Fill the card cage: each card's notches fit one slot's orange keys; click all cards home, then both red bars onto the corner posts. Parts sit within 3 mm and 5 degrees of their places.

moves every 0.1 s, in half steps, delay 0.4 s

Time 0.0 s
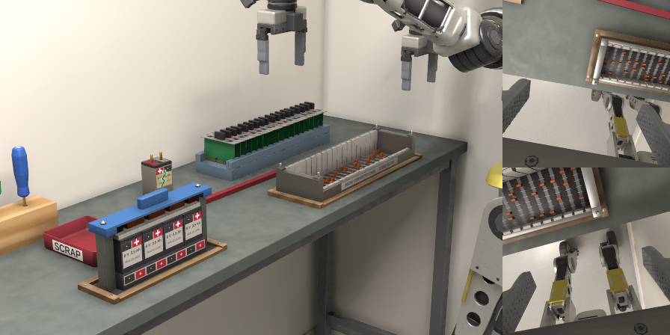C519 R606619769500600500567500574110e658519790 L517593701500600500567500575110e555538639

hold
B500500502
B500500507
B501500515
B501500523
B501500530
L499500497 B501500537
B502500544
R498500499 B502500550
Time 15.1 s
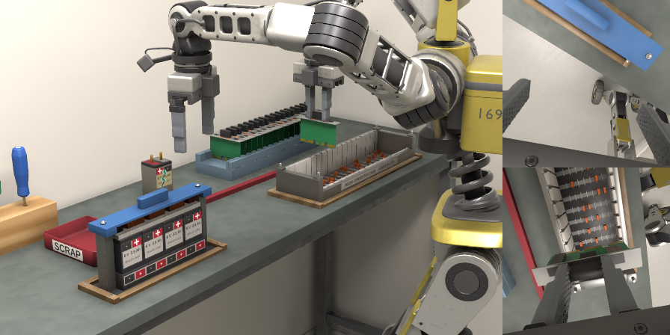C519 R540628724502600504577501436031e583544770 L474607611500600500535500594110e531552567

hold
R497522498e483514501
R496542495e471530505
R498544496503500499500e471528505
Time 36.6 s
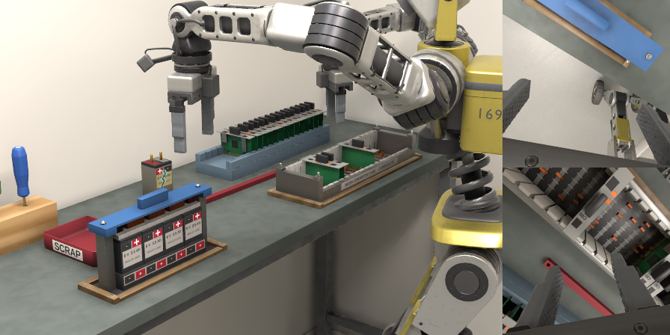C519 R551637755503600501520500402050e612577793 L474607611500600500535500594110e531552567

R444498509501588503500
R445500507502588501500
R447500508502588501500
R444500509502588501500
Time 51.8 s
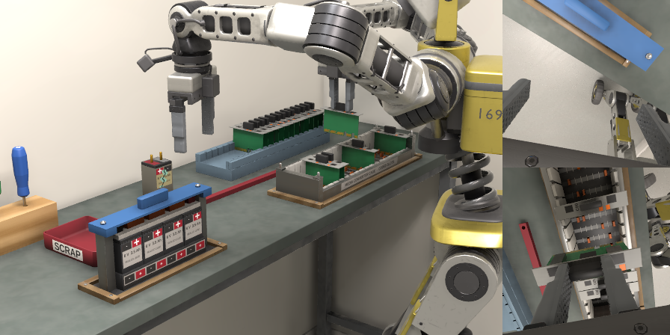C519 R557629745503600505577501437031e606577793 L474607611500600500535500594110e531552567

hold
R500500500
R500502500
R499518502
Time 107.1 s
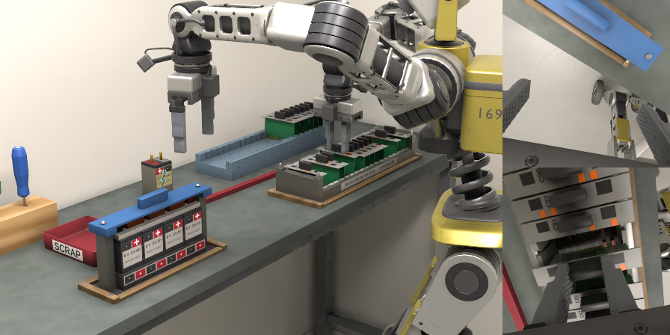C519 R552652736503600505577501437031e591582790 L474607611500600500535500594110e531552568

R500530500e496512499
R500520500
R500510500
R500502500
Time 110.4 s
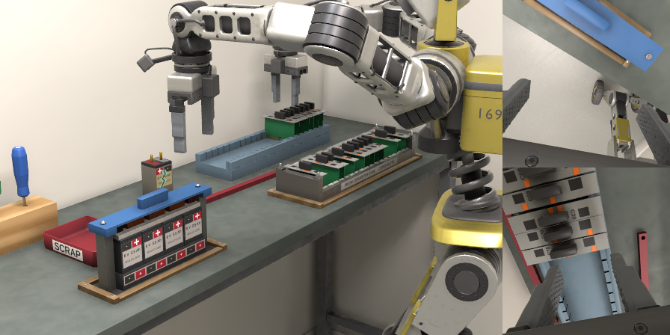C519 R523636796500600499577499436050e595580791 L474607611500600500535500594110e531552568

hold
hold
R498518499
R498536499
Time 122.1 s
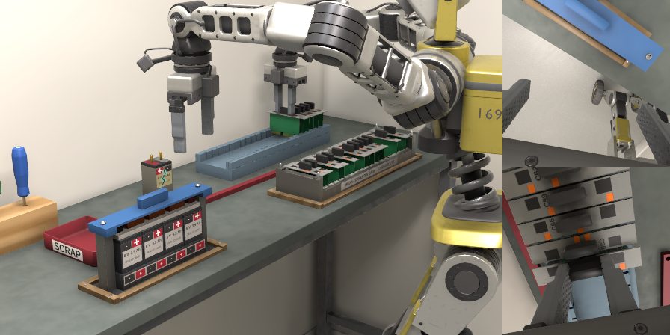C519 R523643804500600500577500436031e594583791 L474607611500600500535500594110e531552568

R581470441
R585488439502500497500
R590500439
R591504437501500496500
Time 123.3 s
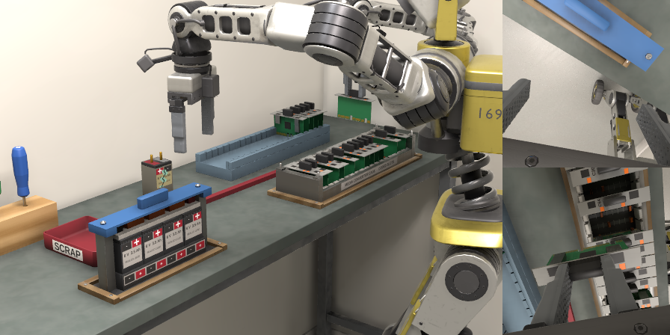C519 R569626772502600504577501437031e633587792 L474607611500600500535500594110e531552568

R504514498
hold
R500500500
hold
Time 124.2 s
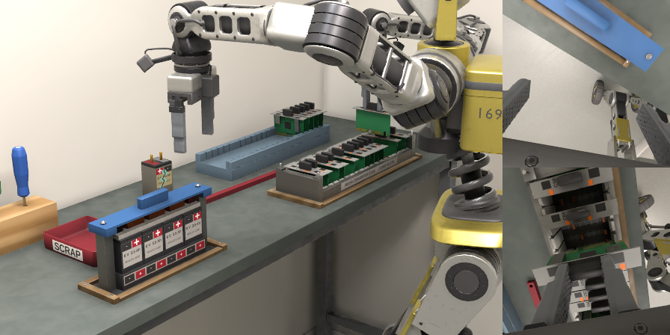C519 R578633766503600504577500436031e642591788 L474607611500600500535500594110e531552567

R497530501
R496534502
R498534503
R499536502
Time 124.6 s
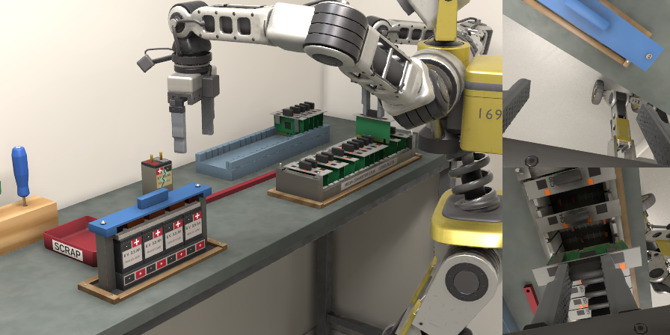C519 R578638766502600504577500436031e644593788 L474608611500600500535500594110e531552568

R500536500
R500534500
R500530500
R500528500
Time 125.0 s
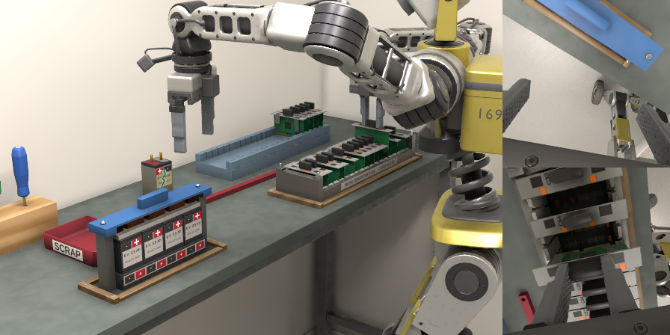C519 R577645766503600504577500436031e644593788 L474607611500600500535500594110e531552568

R500526500
R500530500
R502532501497502501500
R502530501
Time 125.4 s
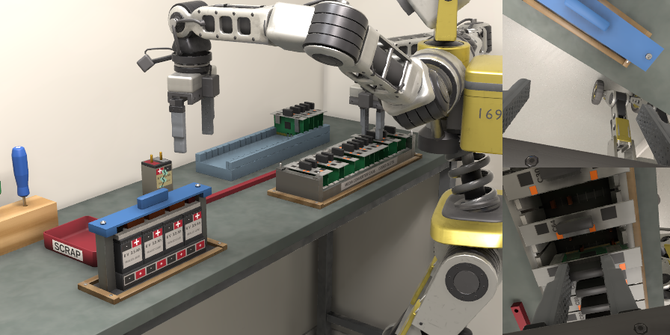C519 R577653766502600504577500436031e644593788 L474607611500600500535500594110e531552568

R502522501
R502510501
R502502501
R502496501
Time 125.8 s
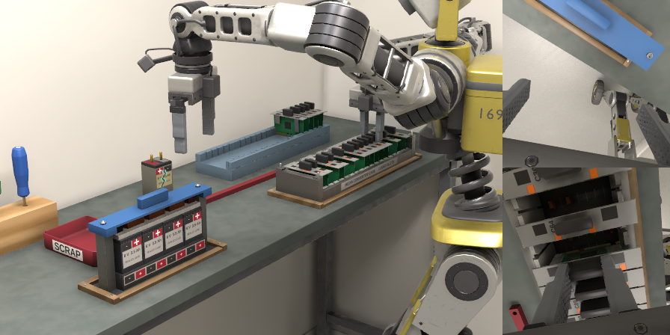C519 R577653766502600504577501436031e644593788 L474608611500600500535500594110e531552568

R502494501
hold
hold
hold
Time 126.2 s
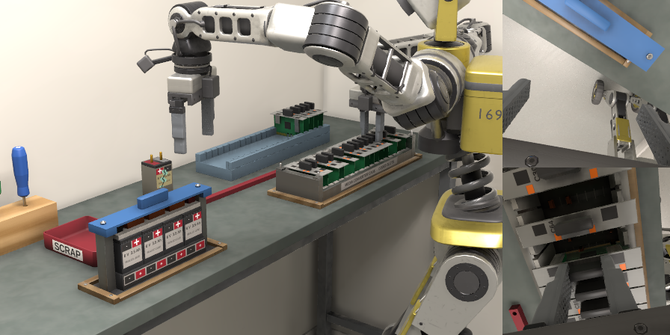C519 R577653766502600504577501436031e644593788 L474608611500600500535500594110e531552568

R502494501498500499519
hold
R500496500
hold
R498496499
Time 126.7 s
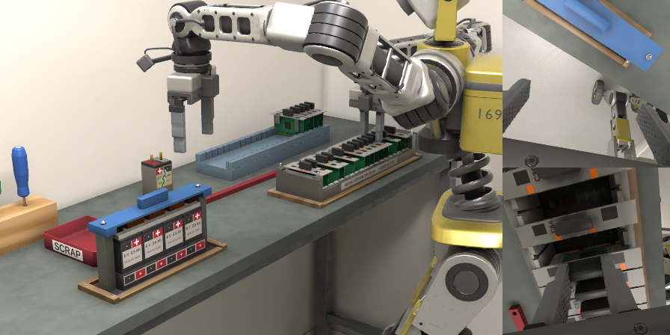C519 R577653766502600504577501436033e644593788 L474607611500600500535500594110e531552568

R499468502
R495440504500506500500
R484432513500532500500
R471442522500560500500
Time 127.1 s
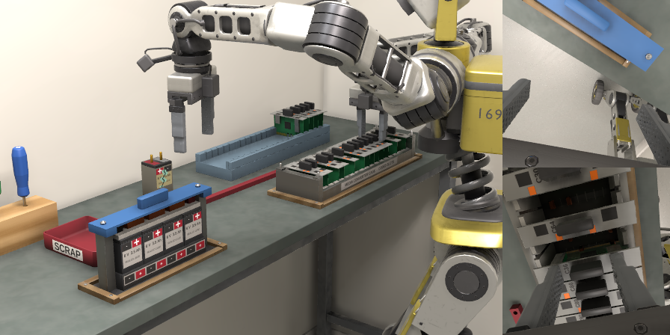C519 R577653766503600503577500436050e644593788 L474607611500600500535500594110e531552568

R463462531499578502500
R459480533499584502500
R459494533499586502500
R459498533502584501500
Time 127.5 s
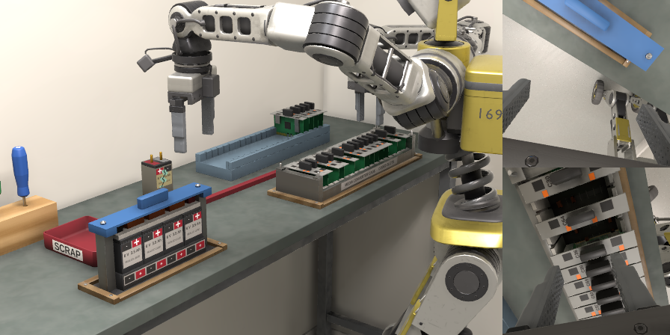C519 R575641768503600503566500425050e643592788 L474607611500600500535500594110e531552568

R460500532502584501500
R460500532502586501500
R463500531501586503500e472484506 Le500500500
R463500531501586503500
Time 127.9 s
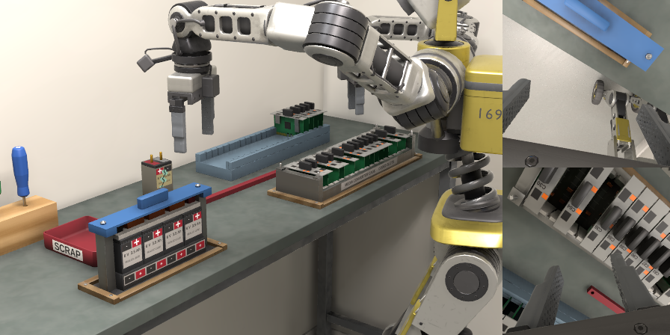C519 R567637775503600500511500401050e636589791 L474607611500600500535500594110e531552568

R463498531502586501500
R464500529500586500500
R462498530502586501500
R462500530502584501500
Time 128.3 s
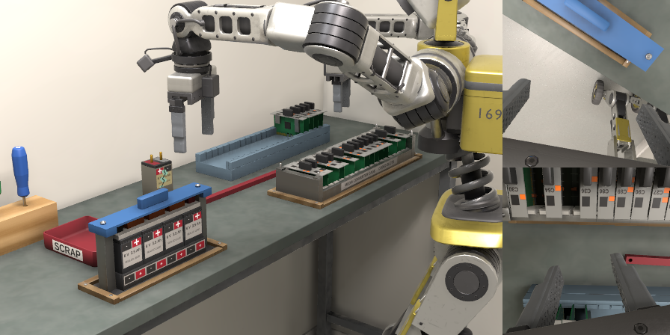C519 R558637782502600499450500413050e629587792 L474607611500600500535500594110e531552568

R460500532502584501500
R462500533502586501500e464482500
R461498534502586501500e460482500
R457496537502584501500
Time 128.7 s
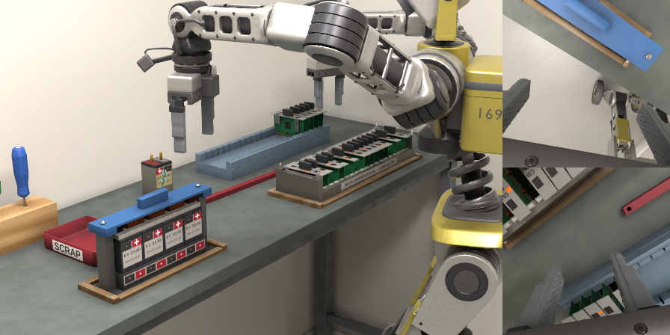C519 R550637788501600499408500460050e623584793 L474607611500600500535500594110e531552568

R452500540500584500500
R448500543502580501500
R448500543503552499500
R451498539500522500500
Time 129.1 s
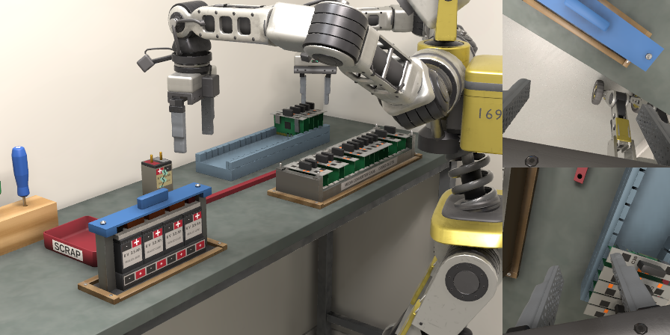C519 R542636795500600499402500521050e615581794 L474607611500600500535500594110e531552568

R462500530500504500500
R477500521
R490500512
hold
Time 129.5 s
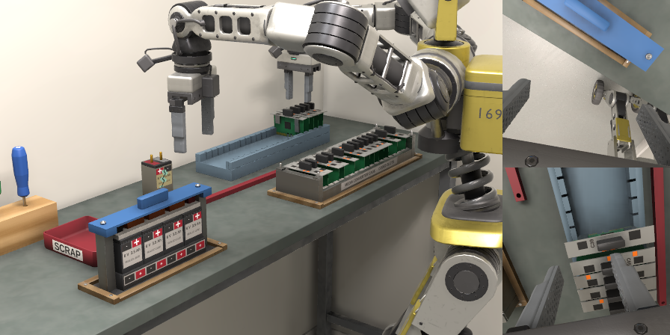C519 R531636804500600500422500563050e604579793 L474607611500600500535500594110e531552568

R500500500
hold
R500502500
R497518498
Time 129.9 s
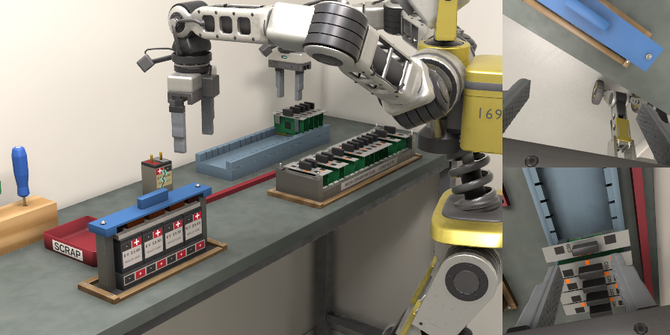C519 R526636808500600500423500564050e596579791 L474607611500600500535500594110e531552568

R496534495
R496542495
R498542496
R499532497
R500520500499500502460
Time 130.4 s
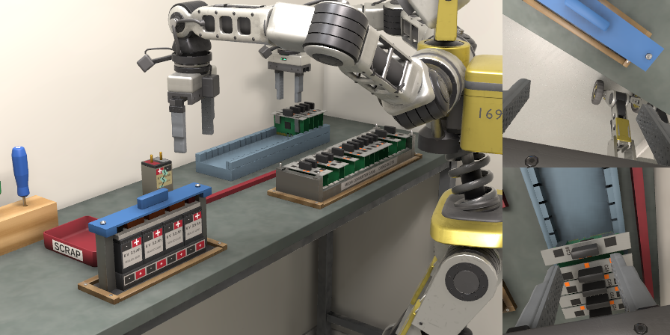C519 R526639808500600500423500563050e596579791 L474607611500600500535500594110e531552568

R500510500499500502460
R500504500500500500460
R500500500500500500490
R500496500500500500490e498490499
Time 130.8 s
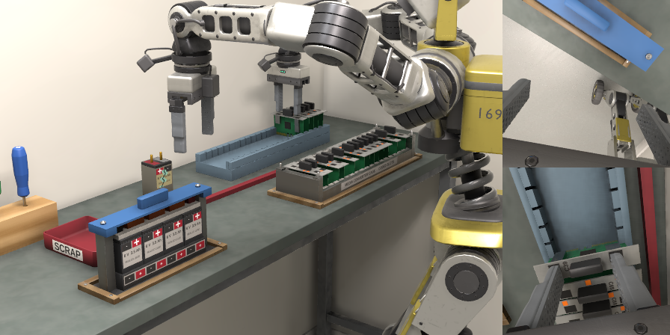C519 R526646807500600500423500563050e595582792 L474607611500600500535500594110e531552568

R501472498500500500490
R503442495
R517418485
R535408472
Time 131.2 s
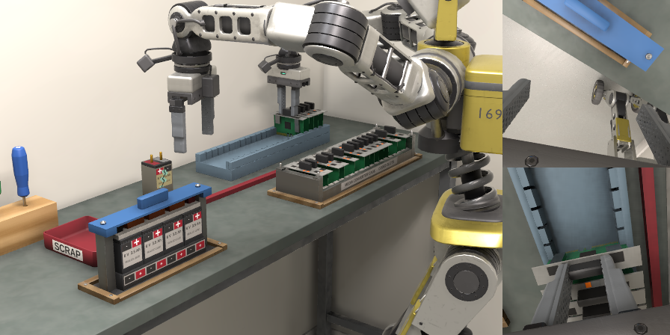C519 R526647807500600500423500564031e595583792 L474607611500600500535500594110e531552568

R546418456500490500500
R549436443500474500500
R542460439498448499500
R529480438498426499500
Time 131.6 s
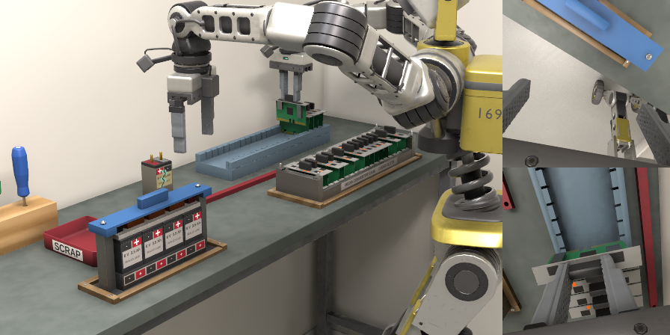C519 R528634805500600500423500564031e598578792 L474608611500600500535500594110e531552568

R518496440498416499500
R514502442498414499500e507498500
R512504446497414498500e503496499
R509502446498414499500e500498500
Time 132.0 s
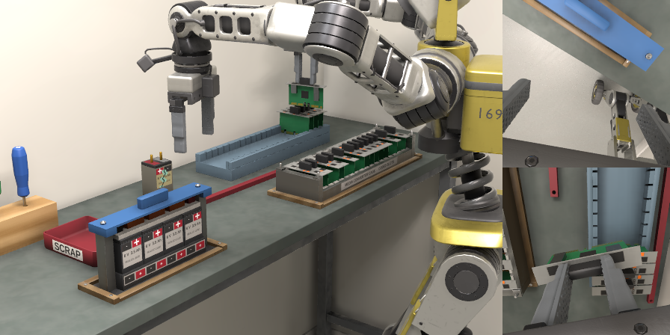C519 R537622793499600500409499540031e609576793 L474607611500600500535500594110e531552568

R508504448498414499500e497502501
R508504451498412499500e496500499
R509504453498412499500e496498499
R507502452498414499500
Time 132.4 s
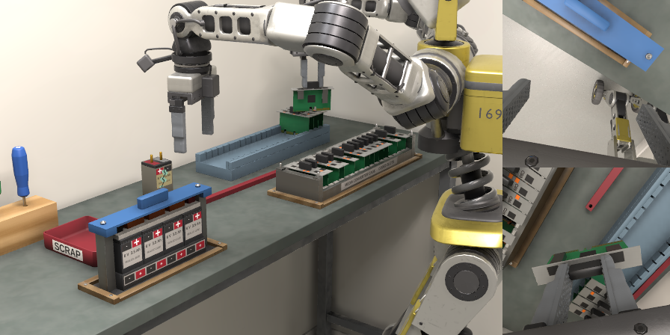C519 R540622781501600499402500478031e611576793 L474607611500600500535500594110e531552568

R508504451498414499500
R510504452498414499500
R510504452498414499500
R508504451499414497500e481492497
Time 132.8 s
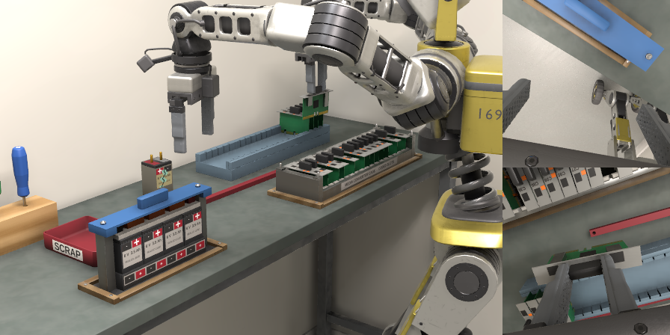C519 R542623771502600499435500424031e610576793 L474607611500600500535500594110e531552568

R509504449499414497500e477488495
R509502446501414498500e474492495
R511504443500414500500e473494494
R511506438499416497500e467492493
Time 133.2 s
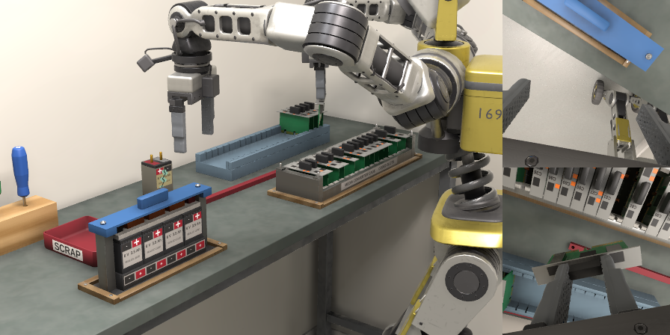C519 R544624760504600500493500400031e607576793 L474607611500600500535500594110e531552568

R512508429499432497500e458486487
R511510424500450500500
R510520433500474500500
R509532449
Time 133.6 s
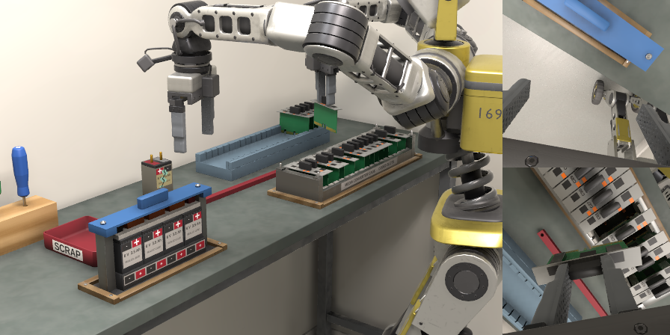C519 R546625748504600503554501416031e601574792 L474607611500600500535500594110e531552568

R505534470498500499500
R502524487
R501512498
R500504500
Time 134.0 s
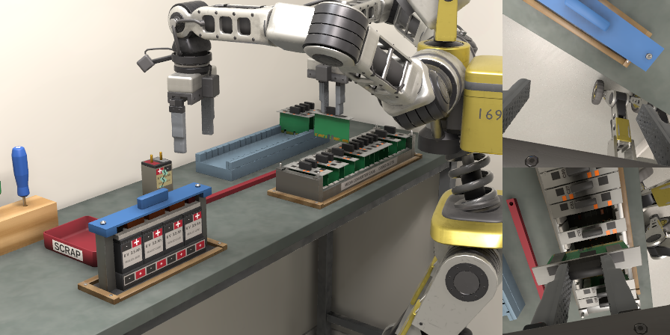C519 R549628734504600505577500436031e592571789 L474607611500600500535500594110e531552568

hold
hold
R499516502502500501500
R497534501503498502500
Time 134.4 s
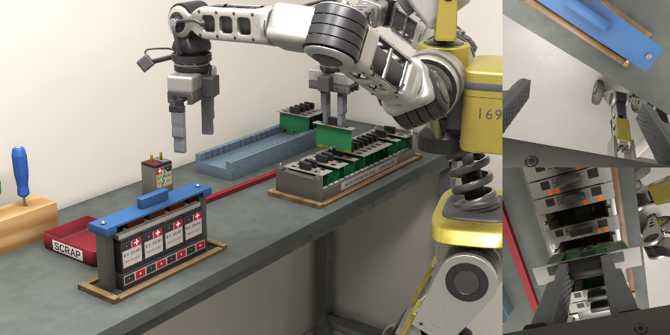C519 R549633731504600504577500436031e588573788 L474607611500600500535500594110e531552568

R498536499
R498528499
R499528502
R498534503
R496536502
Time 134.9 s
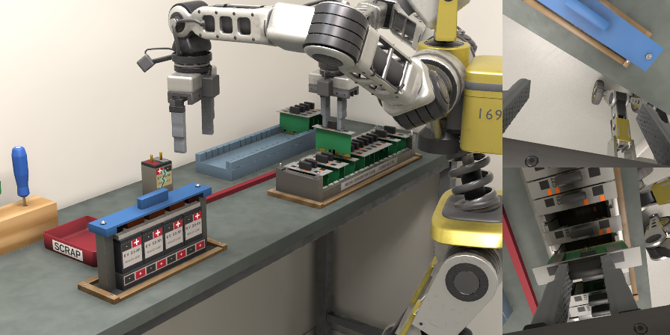C519 R549636731503600505577501437031e587574788 L474607611500600500535500594110e531552568

R497536501
R500536500e492508497
R500534500
R500530500
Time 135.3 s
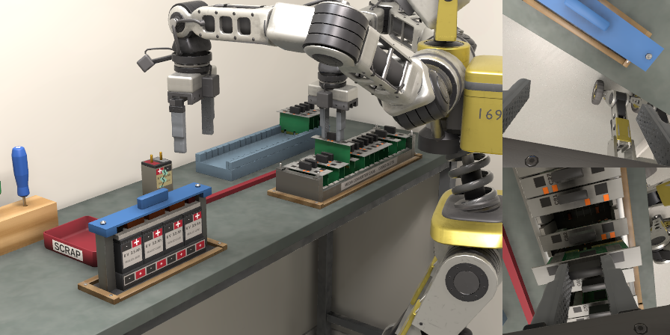C519 R548643731503600506578501437031e586578788 L474607611500600500535500594110e531552568

R503530499
R502528501
R500530500
R500532500
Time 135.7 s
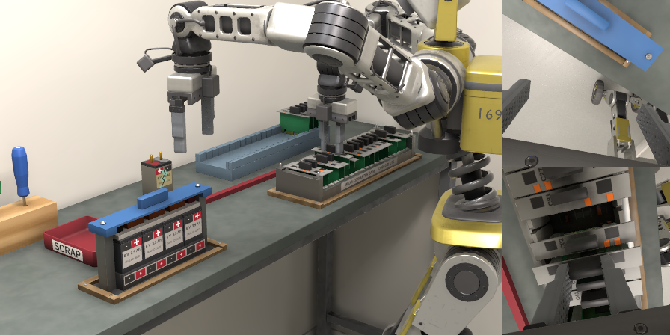C519 R548651731503600506578501437031e584580788 L474607611500600500535500594110e531552568

R500530500
R502520501
R502510501
R500502500
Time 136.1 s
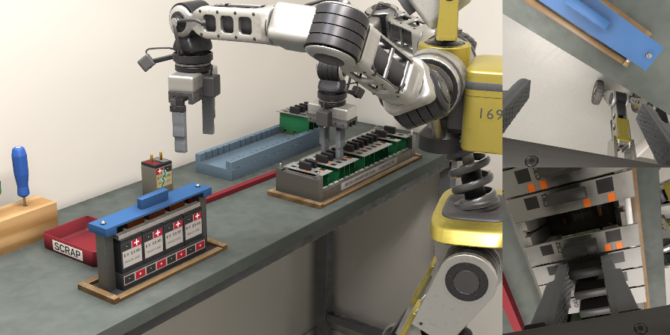C519 R548653731503600506577502437031e584582788 L474607611500600500535500594110e531552568

R500496500
R500494500
hold
hold
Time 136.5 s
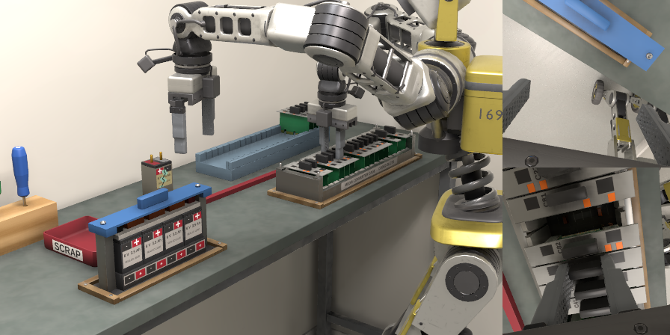C519 R548653731503600506577502437031e584582788 L474608611500600500535500594110e531552567

R500494500500500500519
hold
hold
hold
R500484500
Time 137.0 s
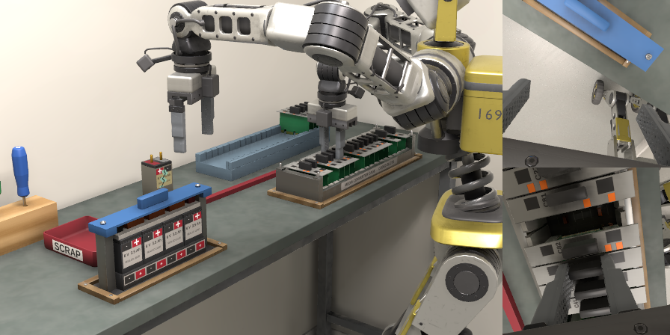C519 R548653731503600506577502437031e584582788 L474607611500600500535500594110e531552568

R501456503
R498434518
R492430545
R484446573498500499500
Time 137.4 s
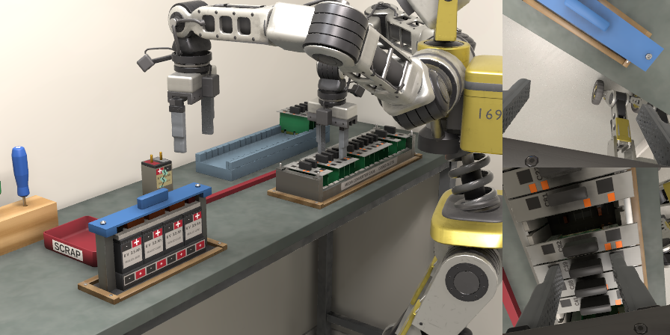C519 R548652731503600506577502437050e584582788 L474607611500600500535500594110e531552568

R479472594497500501500
R478492603e560510515
R479500606499500502500e553508510
R477500605499500502500
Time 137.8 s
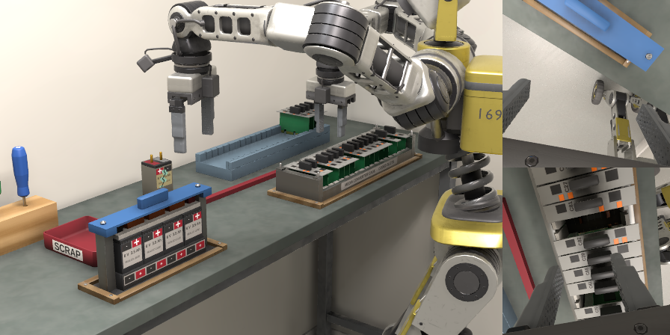C519 R547639738502600505577502437050e590577789 L474607611500600500535500594110e531552568

R477500605497500501500
R477498605
R477498605499500502500
R477498605
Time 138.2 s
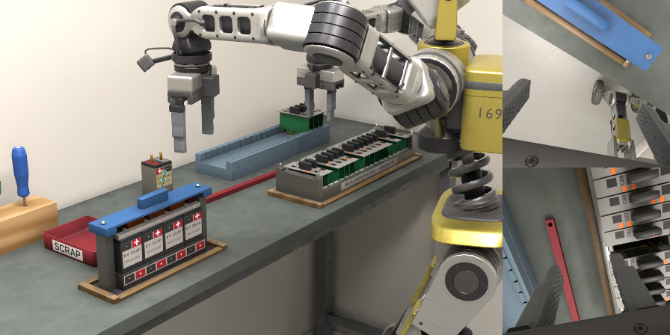C519 R543637759502600503577501437050e603579793 L474608611500600500535500594110e531552567

R477500605499500502500
R477500602499500502500
R478500596
R480498585e474490495
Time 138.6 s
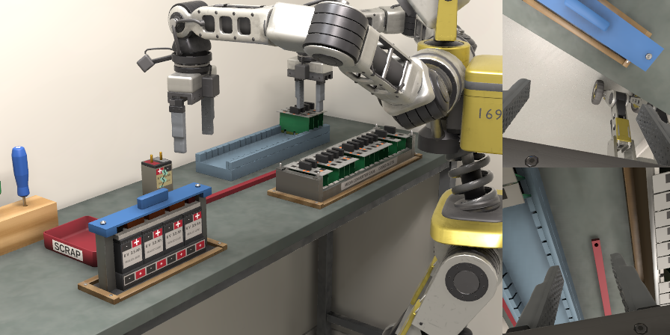C519 R538636782501600501577500436050e608581793 L474607611500600500535500594110e531552567

R483498570e474494495
R488498552e476496496
R493502533500500500500
R494500520
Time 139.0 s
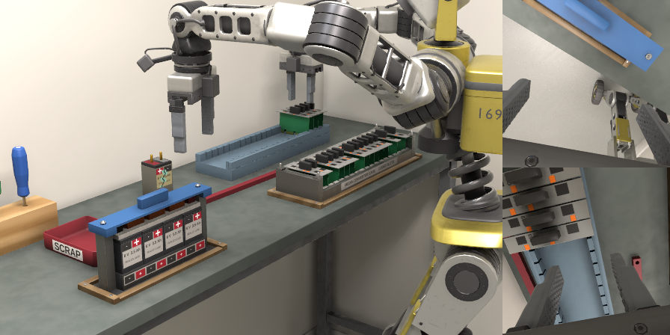C519 R533636803501600500577499436050e605582793 L474607611500600500535500594110e531552567

hold
hold
hold
R498518499
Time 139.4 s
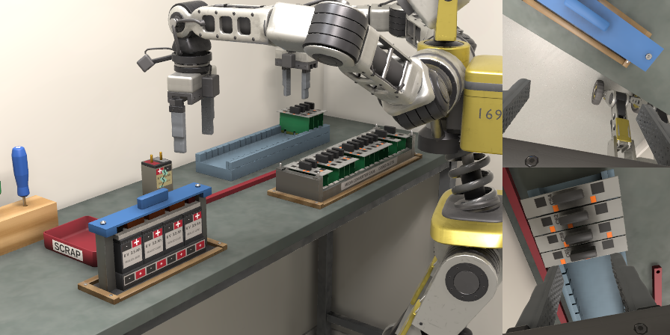C519 R531636813500600500577500436050e600581792 L474607611500600500535500594110e531552568

R498536496
R498544496
R497540498
R498532499
R500522500
